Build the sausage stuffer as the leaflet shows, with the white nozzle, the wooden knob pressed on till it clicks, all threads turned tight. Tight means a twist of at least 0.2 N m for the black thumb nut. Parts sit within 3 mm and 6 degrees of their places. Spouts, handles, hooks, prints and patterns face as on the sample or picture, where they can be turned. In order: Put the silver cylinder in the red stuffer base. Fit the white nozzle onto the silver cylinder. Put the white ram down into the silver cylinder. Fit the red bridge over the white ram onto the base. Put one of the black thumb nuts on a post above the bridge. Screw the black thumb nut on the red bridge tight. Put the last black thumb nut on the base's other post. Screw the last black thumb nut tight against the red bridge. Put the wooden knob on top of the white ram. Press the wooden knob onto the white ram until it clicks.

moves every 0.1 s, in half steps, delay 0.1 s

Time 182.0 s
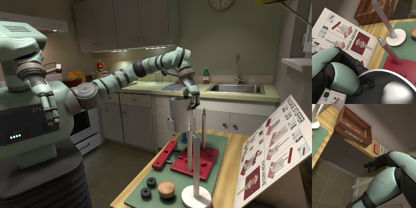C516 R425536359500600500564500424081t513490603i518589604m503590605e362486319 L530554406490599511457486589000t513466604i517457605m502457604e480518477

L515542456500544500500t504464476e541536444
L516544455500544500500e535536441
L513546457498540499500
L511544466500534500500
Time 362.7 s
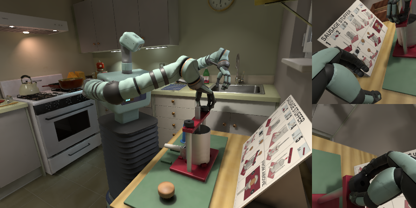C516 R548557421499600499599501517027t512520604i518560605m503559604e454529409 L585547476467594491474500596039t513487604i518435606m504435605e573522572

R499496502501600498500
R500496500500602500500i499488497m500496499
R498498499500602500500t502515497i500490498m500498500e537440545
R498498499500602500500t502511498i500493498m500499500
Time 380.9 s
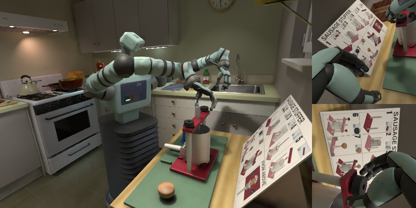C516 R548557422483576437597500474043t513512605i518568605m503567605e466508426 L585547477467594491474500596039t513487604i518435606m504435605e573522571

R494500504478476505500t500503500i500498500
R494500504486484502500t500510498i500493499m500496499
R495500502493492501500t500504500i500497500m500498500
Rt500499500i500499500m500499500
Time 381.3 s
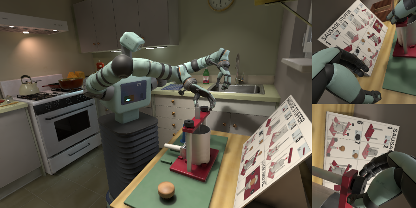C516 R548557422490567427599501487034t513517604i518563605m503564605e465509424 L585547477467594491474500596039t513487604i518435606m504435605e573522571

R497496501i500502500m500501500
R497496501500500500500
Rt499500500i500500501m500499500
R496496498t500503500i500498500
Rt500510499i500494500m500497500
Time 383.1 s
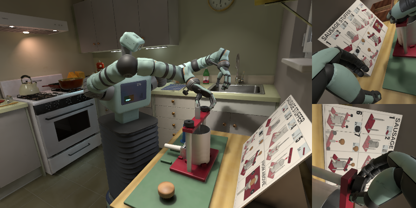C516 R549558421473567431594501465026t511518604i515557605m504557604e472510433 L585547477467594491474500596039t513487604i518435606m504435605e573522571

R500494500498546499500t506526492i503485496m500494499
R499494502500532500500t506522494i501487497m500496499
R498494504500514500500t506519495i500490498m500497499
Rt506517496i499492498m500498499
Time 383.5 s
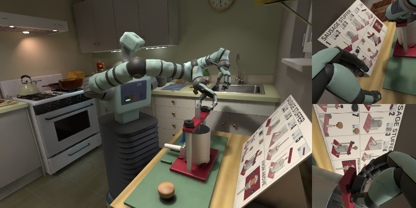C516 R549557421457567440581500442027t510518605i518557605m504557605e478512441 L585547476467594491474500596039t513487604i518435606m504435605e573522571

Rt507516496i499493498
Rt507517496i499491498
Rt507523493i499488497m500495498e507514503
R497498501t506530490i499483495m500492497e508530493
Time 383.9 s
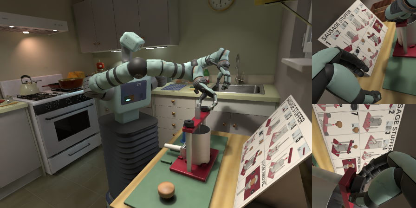C516 R549557422456567440581500441028t512518605i518558605m504559605e478512442 L585547477467594491474500596039t513487604i518435606m504435605e573522571

R497498501500502500500t506537485i499477492m500488496e508542488
R496498498500504500500t506538483i499476491e509544491
R499498497500516500500i499475491m500487495e519538517
R500500496500532500500t505535485i498478492m500489496
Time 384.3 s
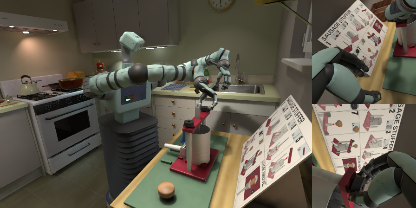C516 R549557422453567443577500436026t513519605i520557605m503558605e480520441 L585547477467594491474500596039t513487604i518435606m504435605e573522571

R499500497500528500500t505532488i497482494m500490497
Rt505527491i496486496m500492498
R492498499500504500500t507523493i498489497m500494498
Rt507519495i499492498m501495498
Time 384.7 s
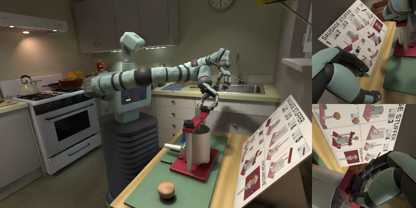C516 R549557422446567449569500427027t511518605i518557605m503558605e483523446 L586547477467594491474500596039t513487604i518435606m504435605e573522571

Rt507515497i499493499m501496499
Rt506513497i499494499m500497499
Rt502506499i500497500m500498500
Rt499500500i500499500m499500500
Rt499499500i500501500m500501500
Rt499499500i500502500m500502500
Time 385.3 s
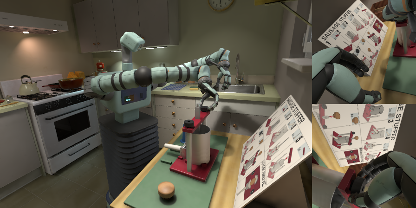C516 R550557422446567449569500427030t511516605i518558605m503559605e483523446 L586547477467594491474500596039t513487604i518435606m504435605e573522571

Rt500498500i500502500m500502500
Rt500496500i500504500m500504500
Rt501491499i500510500m500509500
Rt501494500i499508500m500507500
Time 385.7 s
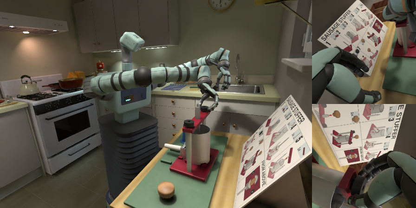C516 R549557421445567450568500427039t511512605i518563606m503564605e483523447 L585547477467594491474500596039t513487604i518435606m504435605e573522571

Rt501497500i499505500
R496496500t501501500
R496486500
R496474500
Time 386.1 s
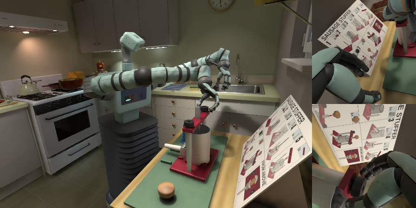C516 R549556421445567450568500427046t512509605i517568606m503569605e483523447 L585547477467594491474500596039t513487604i518435606m504435605e573522571

R489460495505500494500
R482450486511498485500
R477454474521496477500
R469464462531496470500
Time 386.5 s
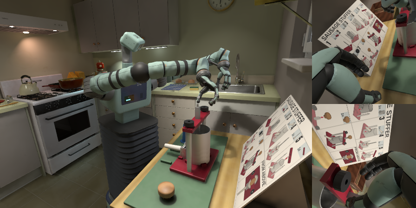C516 R548549419451574453569500428046t512510605i517568606m503569605e480518443 L586547477467594491474500596039t513487604i518435606m504435605e573522571

R465470456535496465500
R465474456536496464500
R467480457536496464500
R467482457535496465500
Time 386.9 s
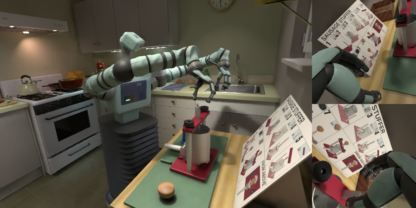C516 R541543409478595477572500431046t512510605i517568606m503569605e461513419 L585547477467594491474500596039t513487604i518435606m504435605e573522571

R467488457537496466500
R467492457538496464500
R467496457538496464500
R465500456539496467500
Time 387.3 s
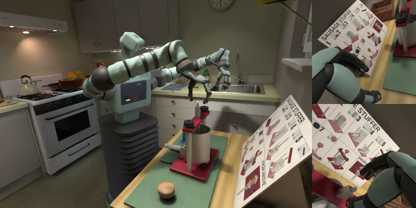C516 R536542400505600505574500433046t512510605i517568606m503569605e445521406 L585547477467594491474500596039t513487604i518435606m504435605e573522571

R467506457539496467500
R468510455537496466500
R467514457539496467500
R469518457539496467500
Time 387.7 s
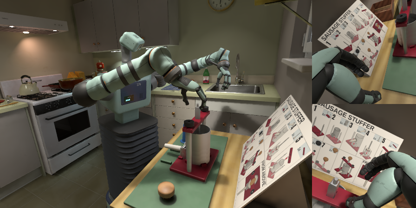C516 R530544391529589534576500435046t512510605i517568606m503569605e430533399 L585547477467594491474500596039t513487604i518435606m504435605e573522572

R471522458536496468500
R472524461533498471500
R477532472527498479500
R485540485517498488500
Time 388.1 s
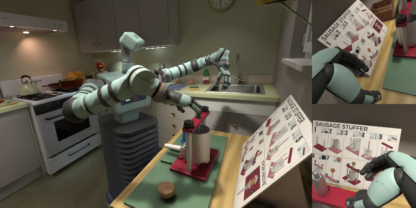C516 R525550384545570555578500437046t512510605i517568606m503569605e422546397 L585547476467594491474500596039t513487604i518435606m504435605e573522572

R494536495508498493500
R497528501
R499516502
hold
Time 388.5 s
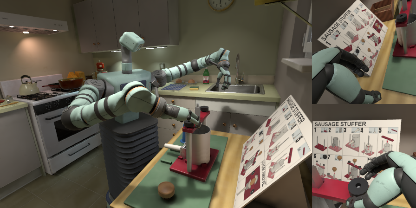C516 R524556383546567558578500438046t512510605i517568606m503569605e420551398 L585547477467594491474500596039t513487604i518435606m504435605e573522572

hold
R497498503t500502500i500498500m500498500
Rt500507500i500493500m500492500
Rt500512500i500488500m500488500
Rt500506500i500494500m500494500
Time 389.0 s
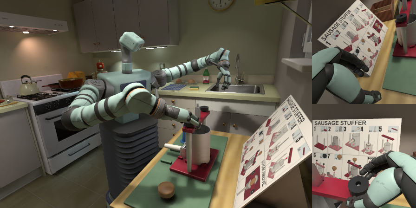C516 R524557383546567558578500438042t513512605i517566606m503566605e420552398 L585547477467594491474500596039t513487604i518435606m504435605e573522571

Rt501512498i500493499m501496499
Rt502525492i500485495m501493497
Rt505539483i500475490m501488495
R497496501500504500500t505540481i499474489m500486494
R497496501502522501500t505541480i498473489m500483494
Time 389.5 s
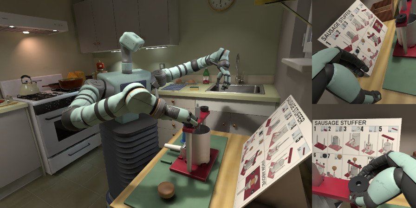C516 R524557383546567558578500438027t513519604i520558605m504560605e420552398 L585547477467594491474500596039t513487604i518435606m504435605e573522571

R495496502499542502500
R492498503499554502500t507539482i501475490m501484494
R494500504500558500500t508534485i499478491m501487495
R498500505501560498500t508528489i497480493m500488496
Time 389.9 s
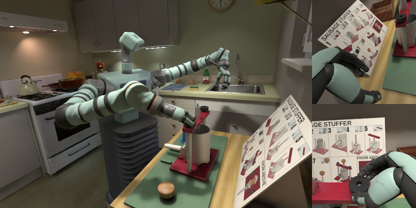C516 R524556383561568541555501416025t509521604i522558605m504559605e413547397 L585547477467594491474500596039t513487604i518435606m504435605e573522571

R499502506498556499500t509524492i494484495m500491497
R501506503500536500500t513520494i497490497
R501506498t515517496i497491497m500491496
Rt517515497i497492498m500489496
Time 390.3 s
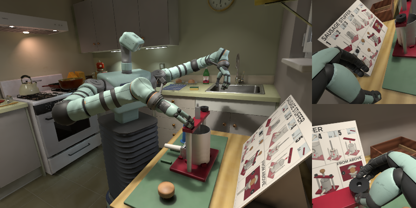C516 R524555384572567519526500403023t504523603i520555605m504562606e414546397 L585547477467594491474500596039t513487604i518435606m504435605e573522571

Rt517514497i497493498
Rt512511498i498495498m500492497
Rt503504500i499499500m500498500
Rt499500500i500501500m500502501
Ri500502500m500503500
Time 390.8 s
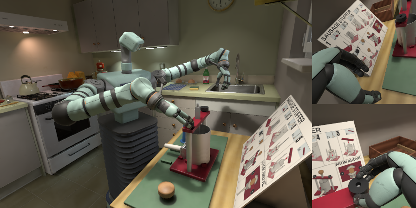C516 R523555384572567519526500403025t505520603i520555605m503561606e414546397 L585547477467594491474500596039t513487604i518435606m504435605e573522571

Rt500499500i500503500m500503500
R500506500499502502500t501499500i500505501m500503500
Rt503494500i500509501m500505500
Rt507490500i500516501m501507499
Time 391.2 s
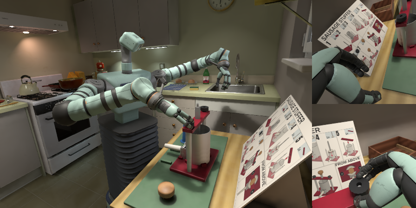C516 R524555384572567518525499403030t504517603i520555604m503565606e414546397 L585547477467594491474500596039t513487604i518435606m504435605e573522571

Rt508491501i497519501m501504499
Rt506495501i496519500
Rt503499501i497504500
Ri499497500m500499500
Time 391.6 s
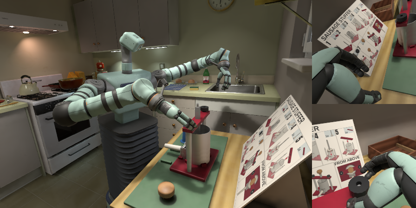C516 R524557383572567518525500403049t511509604i518574605m504569605e414546397 L586547476467594491474500596039t513487604i518435606m504435605e573522571

Rt501501500i500494500
hold
hold
hold
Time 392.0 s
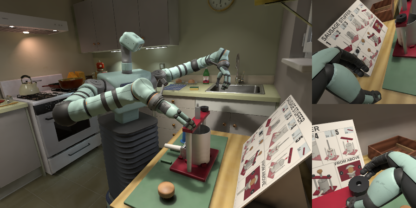C516 R524556383572567518525500403045t512510604i517569605m504568605e414546397 L585547477467594491474500596039t513487604i518435606m504435605e573522571

hold
R497486501
R496472500t500497500i500503500m500503500
R489470491498496510500t500491500i500508500m500509500
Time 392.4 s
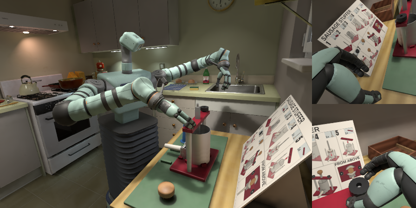C516 R524555383572567518525500403045t513510604i517568605m504568605e414546397 L585547477467594491474500596039t513487604i518435606m504435605e573522571

R480478480495488520500t500488500i500512500m500512500
R469510466491482531500
R461544456484476541500
R458564452481474546500
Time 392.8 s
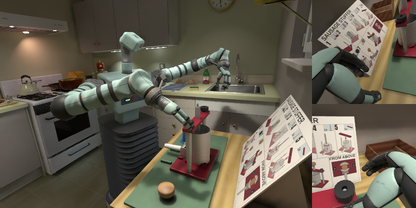C516 R517557376552583521538500407068t512499604i517580605m504580605e413540397 L585547477467594491474500596039t513487604i518435606m504435605e573522571

R456572452479474546500
R457576454477474542500
R458578457475474541500
R463574461476476538500
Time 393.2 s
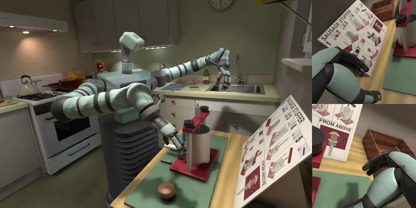C516 R507575365518598512555500417070t512498604i517580605m504580605e414543397 L585547477467594491474500596039t513487604i518435606m504435605e573522571

R468564468478480530500
R477546479482486520500
R484526486490492513500
R491510496
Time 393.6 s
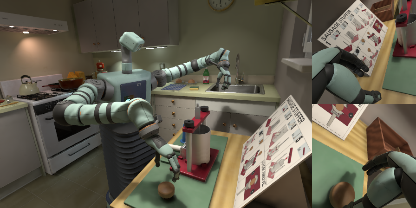C516 R502586359500600501565501424070t512498604i517580605m504580605e414546397 L585547476467594491474500596039t513487604i518435606m504435605e573522571

hold
R499496502
hold
R497498501
R497504501
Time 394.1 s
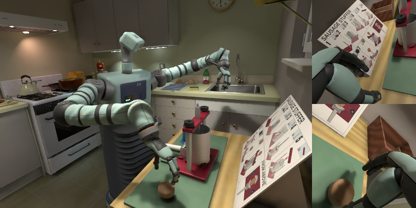C516 R502587359500600500565501424070t512498604i517580605m504580605e414546397 L585547477467594491474500596039t513487604i518435606m504435605e573522571

R497514501
R497528501
R497540501498500499500
R497542501
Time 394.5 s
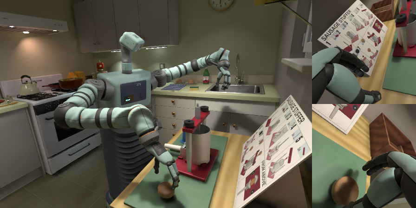C516 R502593359500600500565500424070t512498604i517580605m504580605e414549397 L585547477467594491474500596039t513487604i518435606m504435605e573522571

R497538501
R499526502
R499516502
R497506501
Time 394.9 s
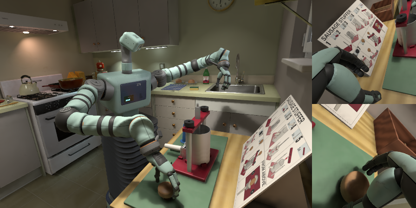C516 R502600359500600500565500424070t512498604i517580605m504580605e415553398 L585547477467594491474500596039t513487604i518435606m504435605e573522571

hold
hold
Rt500504500i500495500m500497500
Rt500506500i500493500m500495500
Rt500506500i500493500m500495500
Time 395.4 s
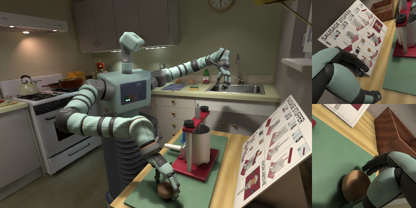C516 R502600359500600500565500424064t513501604i517577605m504578605e414553398 L585547477467594491474500596039t513487604i518435606m504435605e573522571

Rt500506500i500493500m500495500
Rt500506500i500494500m500495500
Rt500506500i500494500m500495500
Rt500505500i500494500m500495500
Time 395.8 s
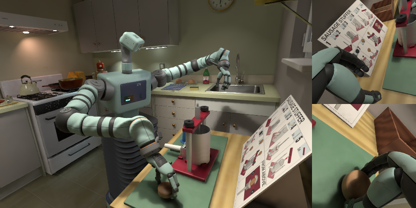C516 R502600359500600500565500424051t513507604i517569605m504572605e414553398 L585547477467594491474500596039t513487604i518435606m504435605e573522571

Rt500501500i501498500m500495500
Ri501500500m500495500
Rm500495500
Rm500495500
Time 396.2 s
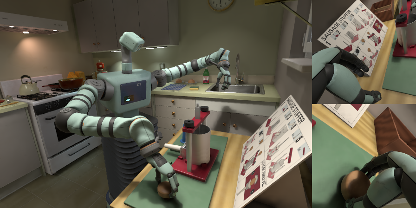C516 R502600359500600500565500424048t513507604i518569605m504567605e414553398 L585547477467594491474500596039t513487604i518435606m504435605e573522571

Rt500509500i499495500m500498500
Rt501518498i499489499m500497499
Rt501525496i499485498m500494498
hold
Rt502523496i500484498m500491498
Rt502523496
hold
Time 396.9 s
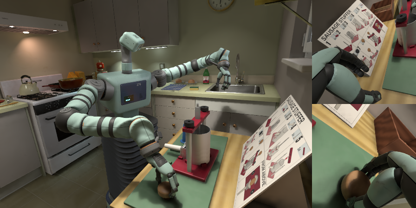C516 R502600359500600500565500424044t512510604i518567605m504566605e414553398 L585547477467594491474500596039t513487604i518435606m504435605e573522571

hold
R497488501
R497476501
R500456504500498500500
R501438512
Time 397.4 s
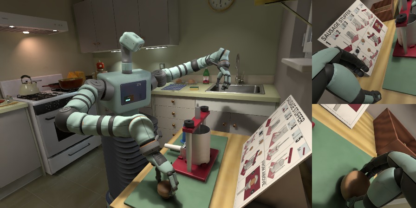C516 R502597359500600500565500424044t512510604i518567605m504566605e414551397 L585547476467594491474500596039t513487604i518435606m504435605e573522571

R503426523500498500500
R504418535500496500500
R507416547500494500500
R508416554500494500500
